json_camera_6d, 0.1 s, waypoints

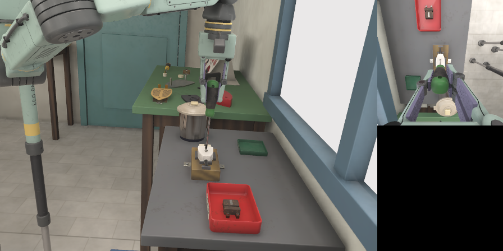R 58 -79 812, -6 94 35, -100 -6 -2, 28. Base. Camera 1123, 6 -94 -35
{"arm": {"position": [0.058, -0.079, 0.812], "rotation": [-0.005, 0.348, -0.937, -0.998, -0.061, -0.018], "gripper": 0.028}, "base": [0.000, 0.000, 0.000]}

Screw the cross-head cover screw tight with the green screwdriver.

{"arm": {"position": [0.059, -0.080, 0.813], "rotation": [0.475, 0.335, -0.814, -0.878, 0.113, -0.466], "gripper": 0.018}, "base": [0.000, 0.000, 0.000]}
